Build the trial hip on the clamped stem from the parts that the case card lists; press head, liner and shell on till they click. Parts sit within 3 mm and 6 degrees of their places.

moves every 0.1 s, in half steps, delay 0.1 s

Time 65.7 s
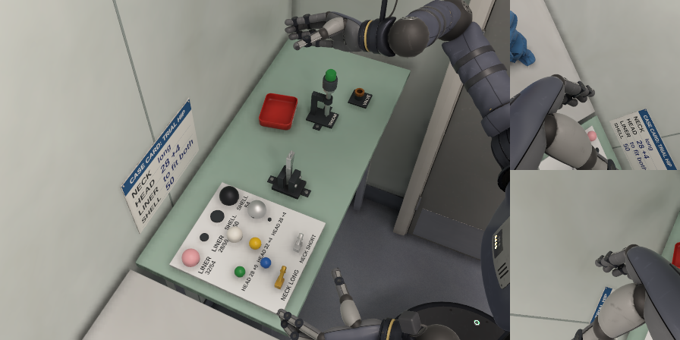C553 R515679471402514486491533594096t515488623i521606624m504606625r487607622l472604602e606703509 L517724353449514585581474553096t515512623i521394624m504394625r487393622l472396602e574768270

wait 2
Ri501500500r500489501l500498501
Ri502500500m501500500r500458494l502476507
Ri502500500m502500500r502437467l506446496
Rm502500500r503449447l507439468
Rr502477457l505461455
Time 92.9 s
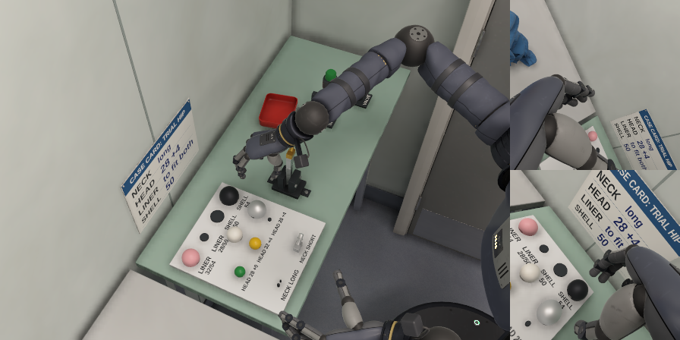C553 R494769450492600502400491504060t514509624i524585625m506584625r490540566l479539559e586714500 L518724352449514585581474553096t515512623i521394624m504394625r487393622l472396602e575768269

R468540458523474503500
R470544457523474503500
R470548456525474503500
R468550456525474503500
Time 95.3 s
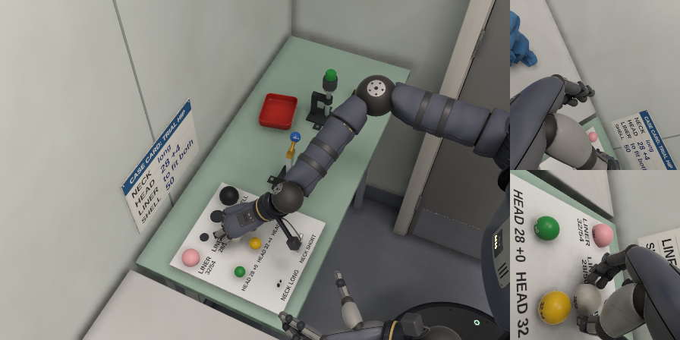C553 R478804431480592534408494461039t515519624i524573625m506573625r490540566l479539559e564729476 L518724352448514584580474554096t515512623i521394624m504394625r487393622l472396602e575768270

Rt500504500i500495500m500495500
Rt500499500i500495500m501500500
Rt500501500i500499500m500499500
Rt501511498i500496499m500495498r500500499l500500499
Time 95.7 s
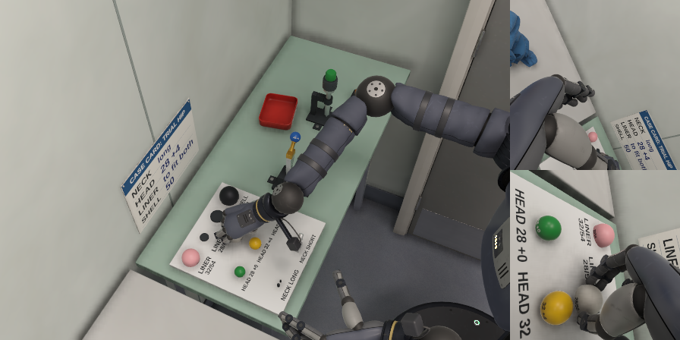C553 R478804430479592534408494460035t515519625i524568626m506570626r490540566l479539559e563729476 L518724352448514584580474554096t515512623i521394624m504394625r487393622l472396602e575768270

Rt502522495i499492498m500490497r500500497l500500497
R500498500t502524494i499490497m500489496
R500490500500502498500t502524494i498489497m500488496r500500497
R501476504498504498500i498488497r500500497l501501498
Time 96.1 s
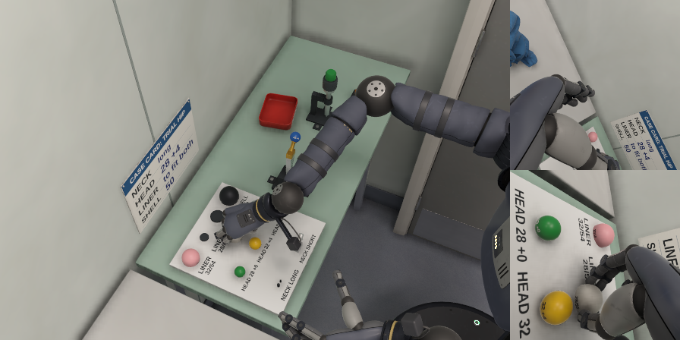C553 R478804430480592534408494461032t516522624i524568625m506569625r490540563l479539556e563729476 L518724352448514584580474554096t515512623i521394624m504394625r487393622l472396602e575768270

R508456513492510499500m499488496l501501498
R517442524488518500500t501525493r500500497l501501498
R525434535484522498500m499487496r500500497l500500498
R530432543479526497500i499487497l500500498e534460544
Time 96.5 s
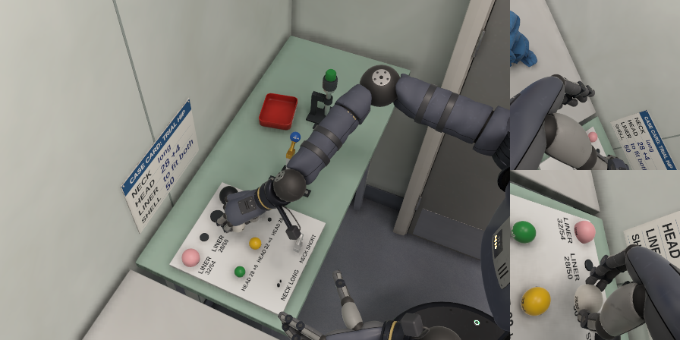C553 R481794434484594529405493470031t516522624i523568625m506569625r490540560l479540554e566725480 L518724352448514584580474553096t515512623i521394624m504394625r487393622l472396602e575768270

R532438546477528497500t502526492i499487496m500487495r500501498l500500498e538466545
R532444544479528497500
R530446544479528497500
R530448544479530497500r499501499l500501499
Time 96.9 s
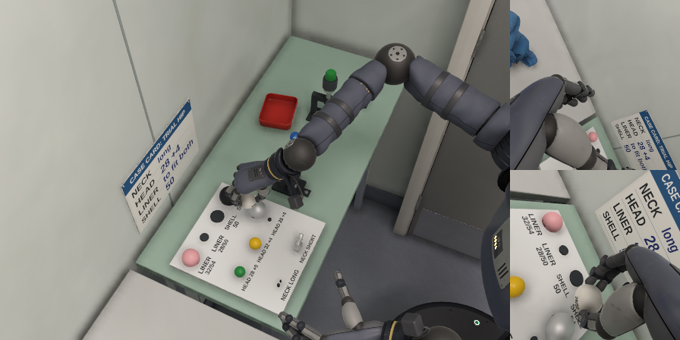C553 R489779444491599514400491495031t515522624i524568625m506569625r490541558l479540552e577717492 L518724352448514584580474554096t515512623i521394624m504394625r487393622l472396602e574768270

R532452546479530497500
R532456546479528497500
R532458546479528495500r500501499
R532458546479528497500
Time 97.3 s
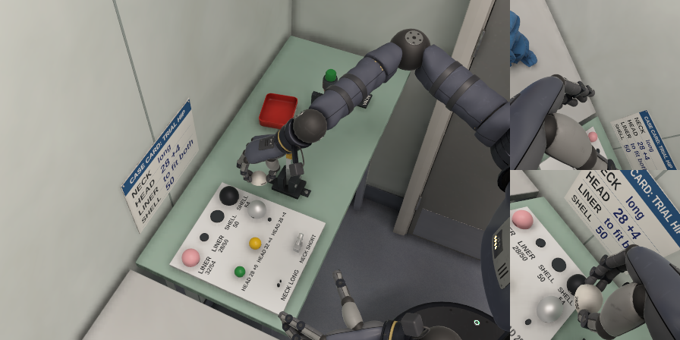C553 R495770453494600501401494516031t515522624i524568625m506569625r490541557l478541551e584715499 L518724352448514584580474553096t515512623i521394624m504394625r487393622l472396602e574768270

R535460548479528497500
R537462550479528497500
R537462552479528497500
R539464553479528497500
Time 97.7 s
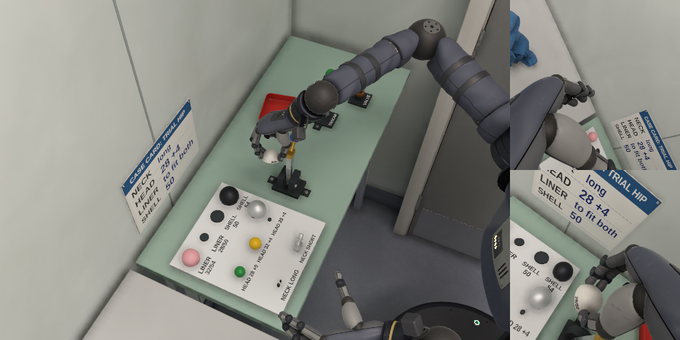C553 R503761463495599486407501537031t515522624i524568625m506569625r490542556l478541551e594714506 L518724352448514584580474553096t515512623i521394624m504394625r487393622l472396602e574768270

R541466555479528497500
R544472559479528497500
R547478564479528497500
R549490566479526497500e566508524
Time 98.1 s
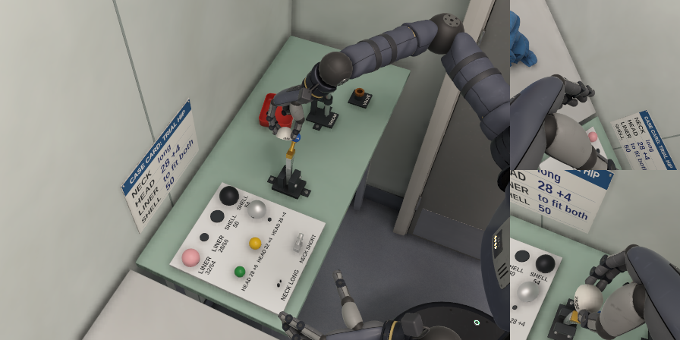C553 R514754477492595470419512558031t515522624i524568625m506569625r490542556l478541551e610716514 L518724352448514584580474553096t515512623i521394624m504394625r487393622l472396602e574768270

R543508555483522496500e555516519
R531524536488516498500e540520513
R514532516494508499500
R502524500
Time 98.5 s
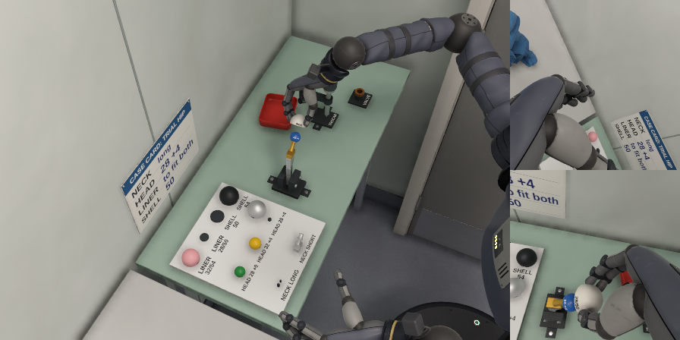C553 R520757485489592461427519566031t515522624i524568625m506569625r490542556l478541551e618719517 L518724352448514584580474554096t515512623i521394624m504394625r487393622l472396602e575768270

R497514496
hold
hold
hold
R497506494501498496500
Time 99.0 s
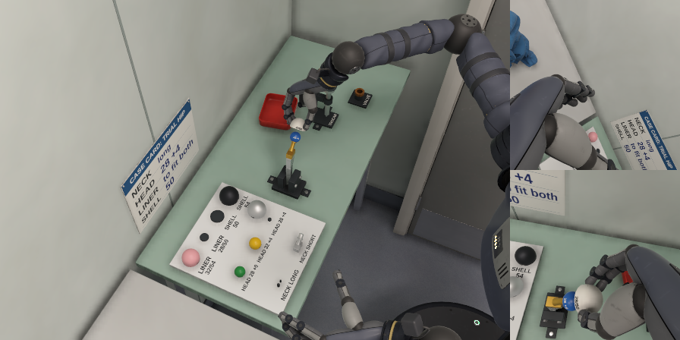C553 R520759485489592462427519566031t515522624i524568625m506569625r490542556l478541551e619720517 L518724352448514584580474554096t515512623i521394624m504394625r487393622l472396602e575768270

R494514489501496494500
R494518485501496494500
R494518485
R492516487
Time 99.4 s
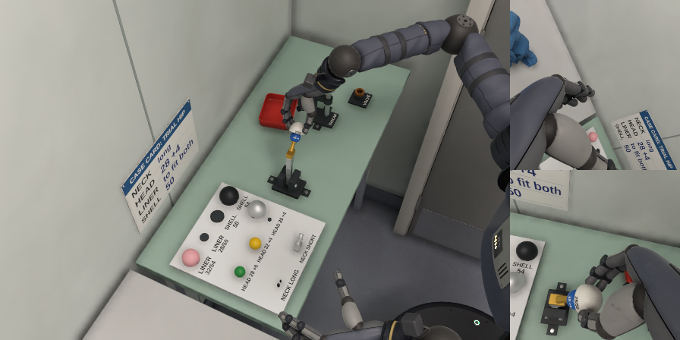C553 R519762483493592462426521564031t515522624i524568625m506569625r490542556l478541551e616720516 L518724352448514584580474554096t515512623i521394624m504394625r487393622l472396602e574768270

R494514487500498500500
R494514489
R495512491
R497514492
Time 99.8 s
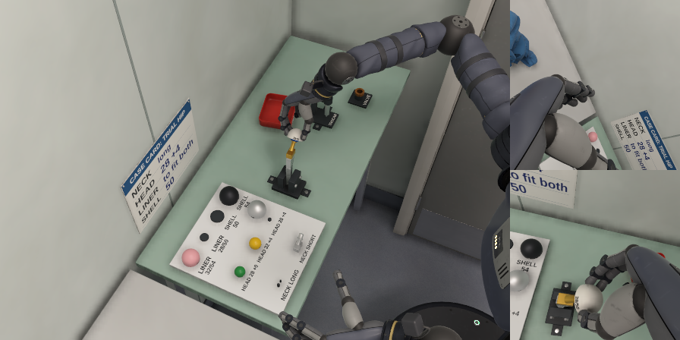C553 R518764480494592462426521564031t515522624i524567625m506568625r490542556l478541551e614720515 L518724352448514584580474554096t515512623i521394624m504394625r487393622l472396602e574768270

hold
hold
R502506498t500514497i499494498m500494498
R502500502t500501500i500500501m500500501
R502498502t500498500i500501500m500501500
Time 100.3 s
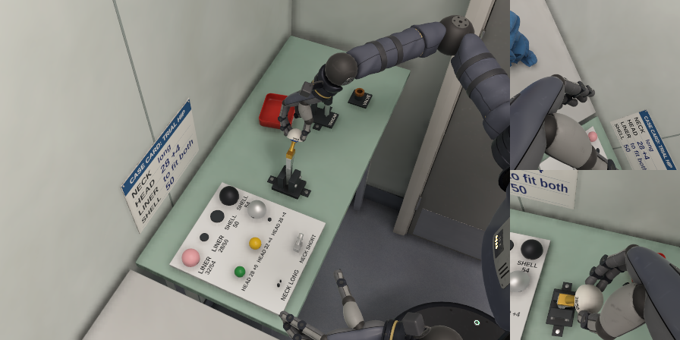C553 R518764480493592462426521564031t515522624i524567625m506568625r490542556l478541551e614720515 L518724352448514584580474553096t515512623i521394624m504394625r487393622l472396602e575768270

R503498504496502503500t500497500i500502500m500502500
R509494509489506509500t500497500i500504500m500503500
R514488514482508514500t500497500i500504500m500504500
R514488518480508517500t500499500i500504500r500499501l500499501
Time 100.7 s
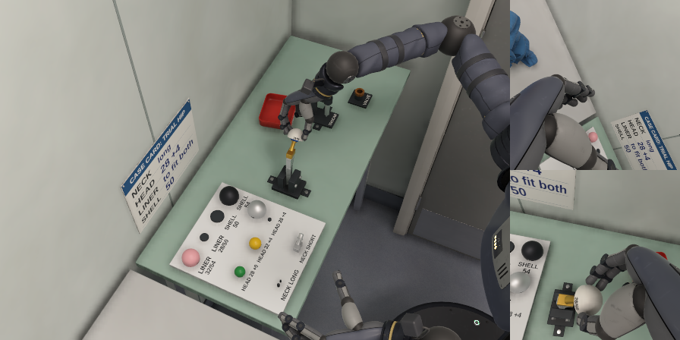C553 R518764481490591459426521564037t515518624i524570625m506571625r490542556l478541551e616721516 L518724352448514584580474554096t515512623i521394624m504394625r487393622l472396602e575768270

R512490517482508514500m500502500r500497503l501498503
R507494509489506509500t500501500i500502500m500501500r500499506l500498505
R502498502t500501500m500501500r500500505l500499503
Rr500499503l500500502
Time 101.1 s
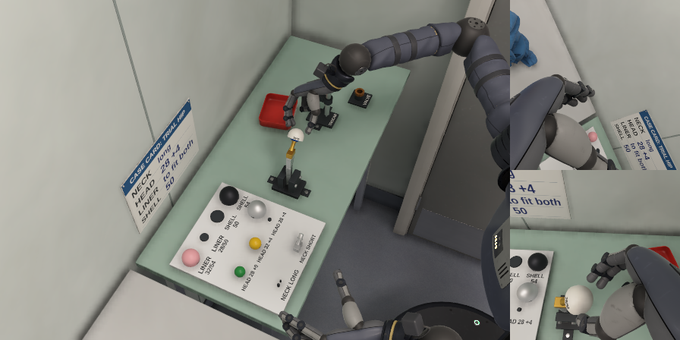C553 R521761484478583449428522566042t515517624i524574625m506574625r490540561l478539555e626724518 L518724352448514584580474554096t515512623i521394624m504394625r487393622l472396602e575768270

Rt500501500i499501500r500500502l501500502
Rt500505500i499496500m500496500r500500504l501500504
Rt500512500i500489500m500489500
R500500500500498500500t500513497i499494499m500494498r500500501l500500501
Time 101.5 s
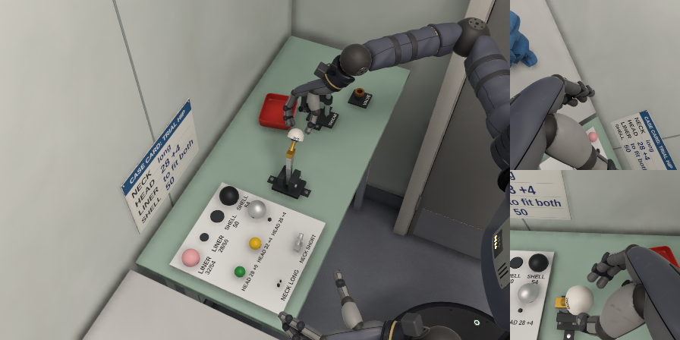C553 R521761484478583449428522566040t515519624i524574625m506574625r490540564l479539557e626724518 L518724352448514584580474554096t515512623i521394624m504394625r487393622l472396602e575768270

Rt500501500i500498500m500498500r500500501l500500501
Rt500502500i500497500m500497500
Rt500499501i501497500m500498501
R500502498t500502500i500496500m500496500
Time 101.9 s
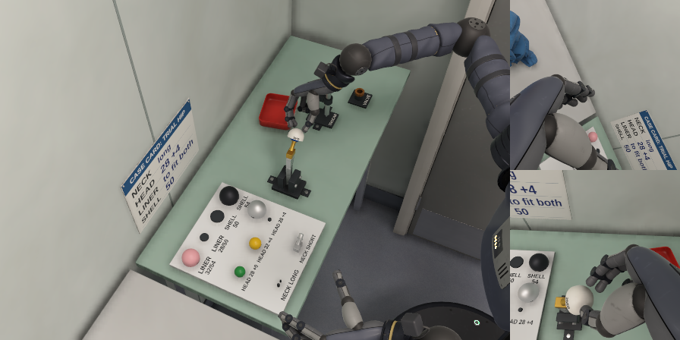C553 R521761484479583449427522565026t515527624i524567625m506567625r490540566l479539559e626724518 L518724352448514584580474554096t515512623i521394624m504394625r487393622l472396602e574768270

Rt501511497i499495499m500495498r500500499l500500499
R500502498t503532487i498485495m500485493r500500497l500500497
R497502496t500503500i500498500m500498500r500500499l501500500
R497506494t500506499i499496499m500498500r500501498l501500499
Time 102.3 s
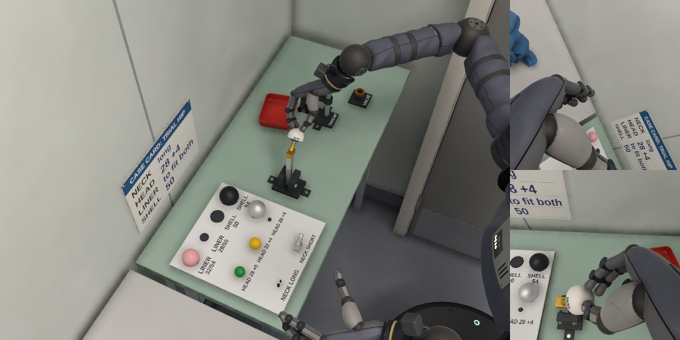C553 R521761484479583449427522565006t516539621i523560624m506559622r490540565l478539559e625724518 L518724352448514584580474554096t515512623i521394624m504394625r487393622l472396602e574768270

R497512492t499492503i500502501m500504502r500501498l500501499
R494518489t498482506i501505502m500505503r500500501l500500501
R492524485t497479507m500505503
R491530479t497476507i501504501m500504502
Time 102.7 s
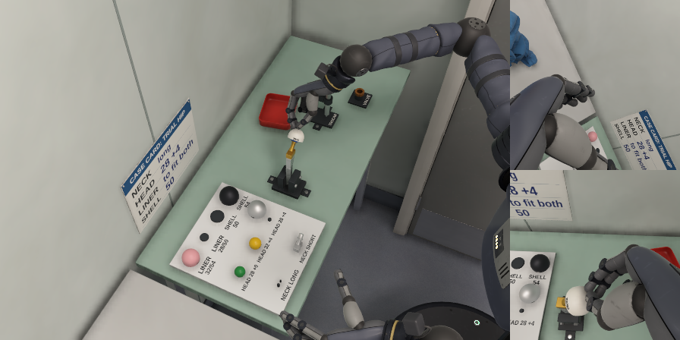C553 R520761483478583449428521566000t517545619i523559624m506559624r490541564l479540558e625724518 L518724352448514584580474553096t515512623i521394624m504394625r487393622l472396602e574768270

R490538473t497474507i500501500r500500501
R488542469t497471507 L493504495
R488544469t498469507
Rt499466507
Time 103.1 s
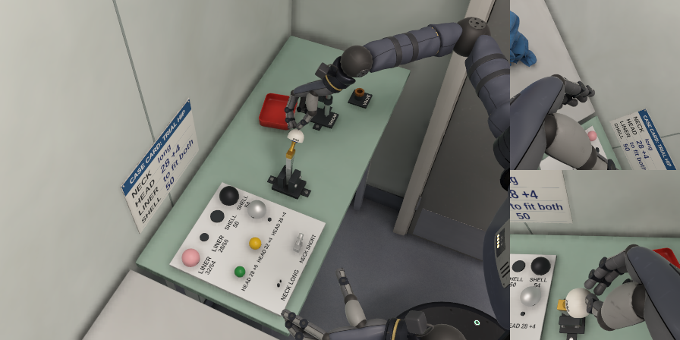C553 R520761483476582449428520566005t515544620i524563625m506563626r490540566l479539559e624724518 L519724352448514585581474553096t515512623i521394624m504394625r487393622l472396602e575768270

R490546469t499464506
Rt500463506
R492546469t501458505i500504500m500504500
R495540474t502446502i500512500m500512500
